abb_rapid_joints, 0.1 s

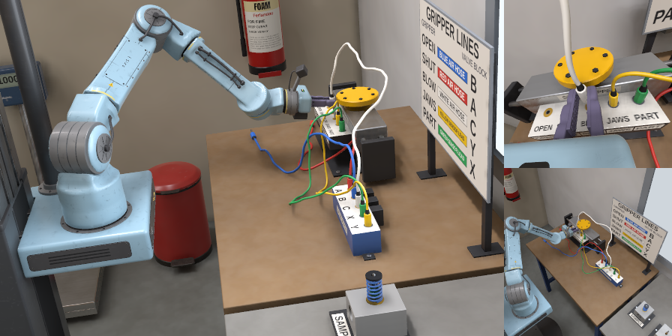R joints -67 64 -54 110 37 -46 -134, 667 241 150, 99 0 -17, 0 -100 1, 13. Torso joints 510. Camera 370 -1591 870, 4 90 -43, 99 -9 -11
MoveAbsJ [-67.0,63.7,-54.4,110.5,37.2,-45.9,-134.0], vmax, fine, tool0;
g_MoveTo 13.3;
Set_torso [509.6];

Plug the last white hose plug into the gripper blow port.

MoveAbsJ [-66.7,64.7,-54.1,110.1,37.7,-46.3,-133.5], vmax, fine, tool0;
g_MoveTo 0.4;
